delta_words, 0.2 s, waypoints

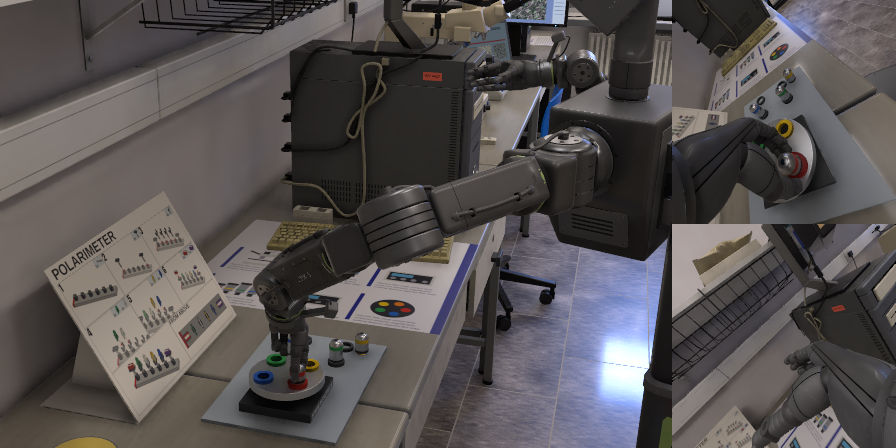R 311 399 1892, -89 15 -42, -42 6 91, 81, tips 13 -10 103, 18 89 104, 3 90 105, -11 90 102, -24 88 86. L -65 781 1340, -1 98 -21, -7 -21 -98, 32, tips 12 -17 105, 20 -61 105, 6 -61 105, -8 -33 55, -18 -33 50. Base. Camera 871, 0 36 93, 100 0 0

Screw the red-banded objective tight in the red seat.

R right 0 L right 1 up 1 away 2 tipaway 1 ccw 33 open 1t500500500i500500500m500500500r500500500l500501500 B500500500
